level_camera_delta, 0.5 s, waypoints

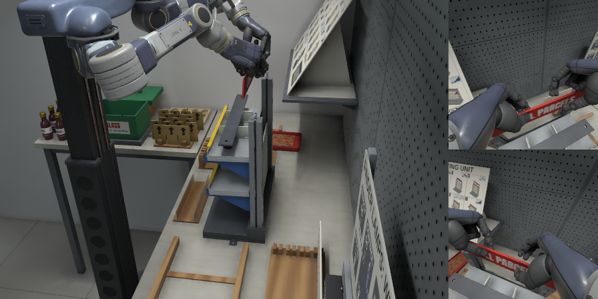R 57 428 1185, 12 87 48, 98 -4 -18, 26, tips 15 26 124, 24 66 125, 6 67 125, -10 41 61, -21 39 55. L 76 430 1281, -11 87 -47, -98 -1 22, 0, tips 15 -39 124, 24 -52 126, 6 -52 125, -10 -43 56, -22 -42 51. Base. Camera 912, -2 50 87, 100 4 0

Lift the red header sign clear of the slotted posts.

R496471478499501500501t500501500i500501500m500500500r500500504l500500504 L500500500500500500500t507455470i493525486m499522486r500500500l500500500 B500500500
